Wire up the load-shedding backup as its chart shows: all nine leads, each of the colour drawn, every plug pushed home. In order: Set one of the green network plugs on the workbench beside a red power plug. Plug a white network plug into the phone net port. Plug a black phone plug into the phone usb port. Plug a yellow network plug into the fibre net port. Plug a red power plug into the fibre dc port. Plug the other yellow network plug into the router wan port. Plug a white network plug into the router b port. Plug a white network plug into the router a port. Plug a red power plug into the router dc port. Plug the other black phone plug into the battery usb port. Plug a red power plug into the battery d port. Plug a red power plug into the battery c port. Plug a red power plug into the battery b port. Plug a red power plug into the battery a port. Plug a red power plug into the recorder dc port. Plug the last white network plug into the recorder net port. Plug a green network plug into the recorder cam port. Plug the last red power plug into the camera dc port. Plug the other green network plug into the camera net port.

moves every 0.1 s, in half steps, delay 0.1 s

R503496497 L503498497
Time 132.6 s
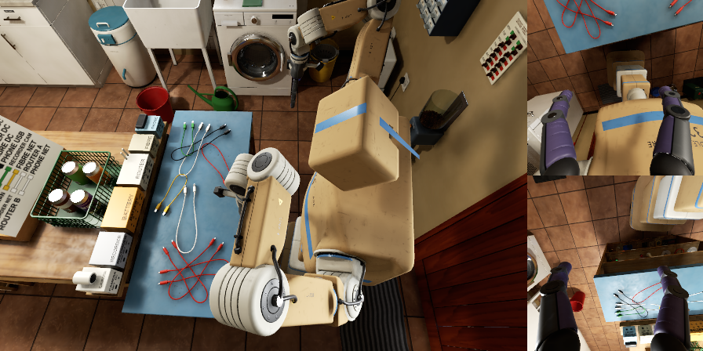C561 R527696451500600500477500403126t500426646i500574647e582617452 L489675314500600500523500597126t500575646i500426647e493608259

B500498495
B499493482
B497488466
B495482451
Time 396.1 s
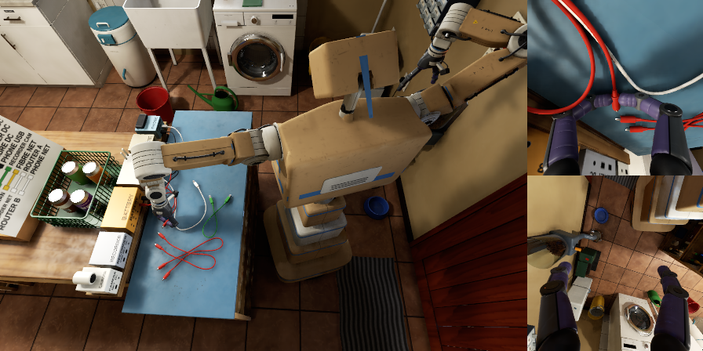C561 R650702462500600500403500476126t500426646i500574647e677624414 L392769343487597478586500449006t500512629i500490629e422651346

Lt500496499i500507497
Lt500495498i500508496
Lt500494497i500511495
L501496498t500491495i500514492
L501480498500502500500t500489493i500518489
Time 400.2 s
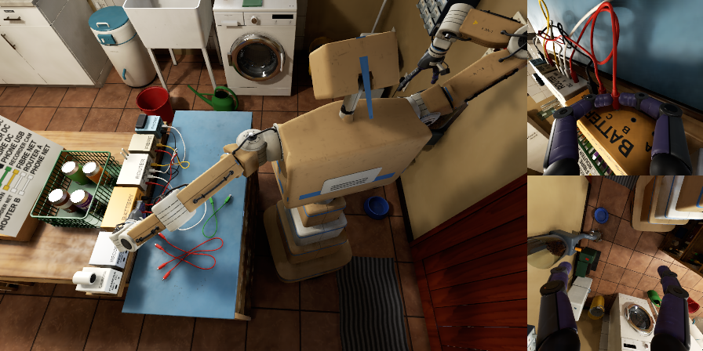C561 R650702462500600500403500476126t500426646i500574647e677625414 L371757352484572568493568427006t500513630i500490630e434674320

L493500502t500488492i500518489
L492498501t500486491i500520487
L492496501t500485490i500521485
L489496501
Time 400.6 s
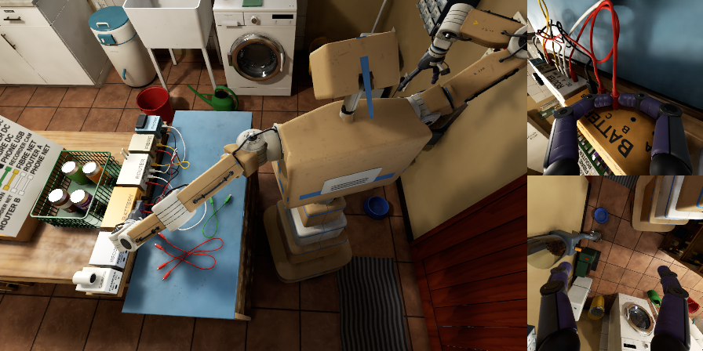C561 R650702462500600500403500476126t500426646i500574647e677625414 L370757352484571568493568427006t500512629i500490630e433675321

L487498502
L487498502
L489496501
hold
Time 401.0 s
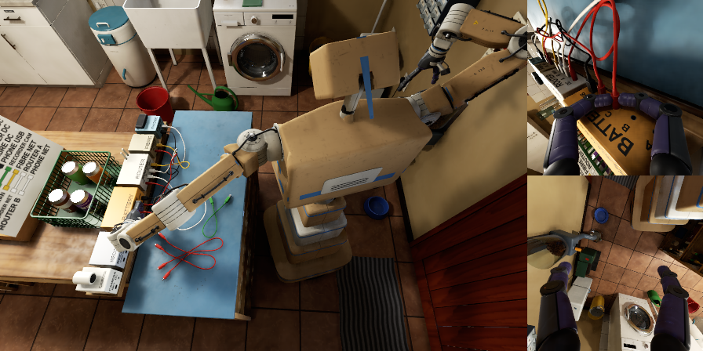C561 R650702462500600500403500476126t500426646i500574647e677625414 L369757353484572568493568427006t500512629i500490630e433676321

hold
L496496502t500489493i500516490
L500496500t500497498i500505497
L501494498t500501500i500499500
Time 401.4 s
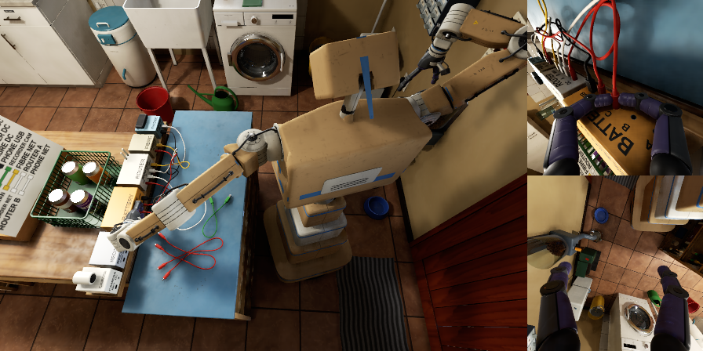C561 R650702462500600500403500476126t500426646i500574647e677625414 L369757353484572568493568427006t500512630i500490630e433676321

L504490493t500504500i500497500
L510478482497502500500t500505500i500494500
L522468472492506501500t500502500i500497500
L540464463476516503500t500503500i500494500
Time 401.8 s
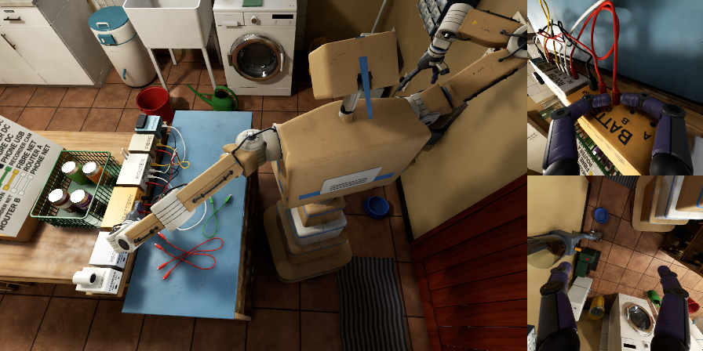C561 R650702462500600500403500476126t500426646i500574647e677625414 L370754350484573567492567426014t500517630i500486630e434673320

L554466460461526508500e508394512
L563470459451532513500e506380532
L564476458449536516500t500501500
L561490452452542519500
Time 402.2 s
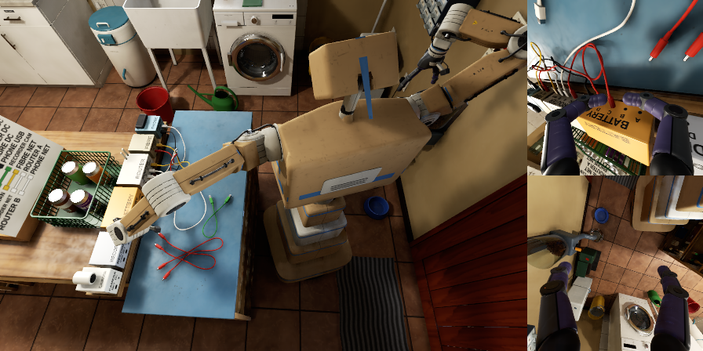C561 R650702462500600500403500476126t500426646i500574647e677625414 L382749341489588545473541413020t500519630i500482630e436653323

L552502447459544520500
L540516445467544519500
L532524448474540517500
L524522457480532514500
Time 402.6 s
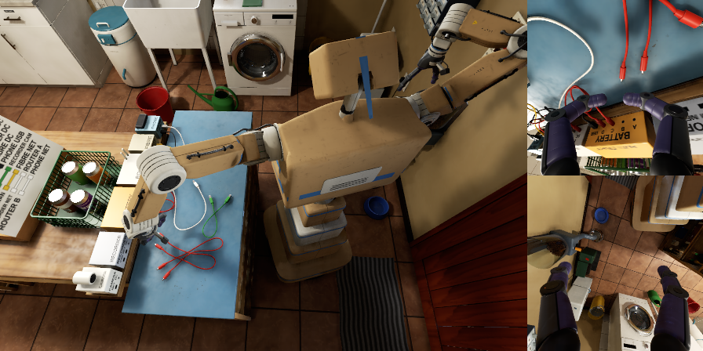C561 R650702462500600500403500476126t500426646i500574647e677625414 L392751329485596523442510419021t500519630i500481630e436639332

L515516471488522511500
L509508484493510505500
hold
L502496501500500500500
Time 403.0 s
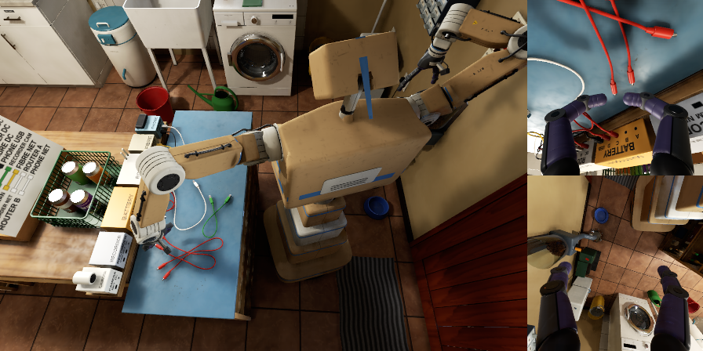C561 R650702462500600500403500476126t500426646i500574647e677625414 L394754324482597517431500427021t500519630i500481630e435640332

L502496501
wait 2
L502498501 B499500500
L502498504 B498500500
L502498504 B498501500
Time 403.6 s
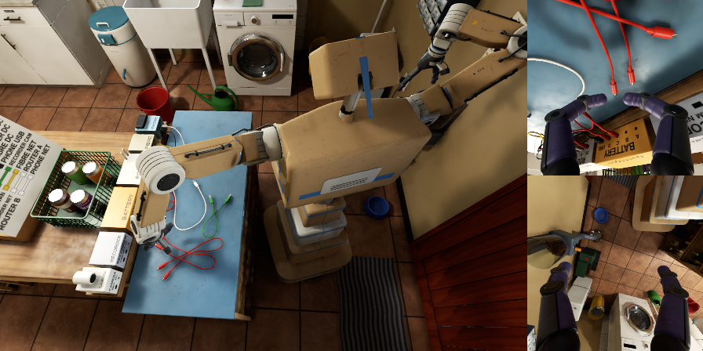C561 R650702462500600500403500476126t500426646i500574647e677625414 L394754324482597517431500427021t500519630i500481630e435640332

L502496504 B497501500
L500498506 B497501500
L502498507 B496501500
L502498510 B495501500
